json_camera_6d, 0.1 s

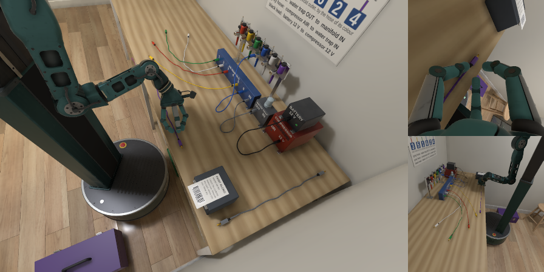R -107 -29 749, 18 97 16, -68 24 -69, 30, tips 0 -23 152, 20 12 152, -20 12 152. Base. Camera 1432, 9 -54 -84
{"arm": {"position": [-0.107, -0.029, 0.749], "rotation": [0.708, -0.011, -0.706, -0.684, 0.240, -0.689], "gripper": 0.030, "thumb": [0.000, -0.023, 0.152], "index": [0.020, 0.012, 0.152], "middle": [-0.020, 0.012, 0.152]}, "base": [0.000, 0.000, 0.000]}

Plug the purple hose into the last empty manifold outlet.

{"arm": {"position": [-0.106, -0.012, 0.751], "rotation": [0.706, -0.009, -0.708, -0.685, 0.243, -0.687], "gripper": 0.025, "thumb": [0.000, -0.020, 0.151], "index": [0.015, 0.009, 0.150], "middle": [-0.016, 0.009, 0.150]}, "base": [0.000, 0.000, 0.000]}
